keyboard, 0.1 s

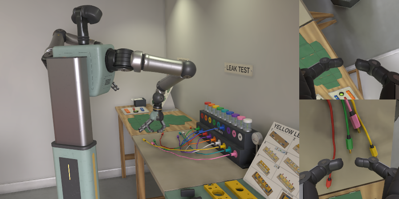R 15 566 1719, -12 99 -3, -98 -13 -12, 19, tips 0 -19 129, 23 103 129, 0 17 130, -23 103 129. L -343 309 1936, 0 100 0, -97 0 26, 20, tips 0 20 129, 23 -103 129, 0 -18 131, -23 -102 129. Base. Camera 628, -1 20 98, 100 4 0

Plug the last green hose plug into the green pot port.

R> a1 f5 w1 q1
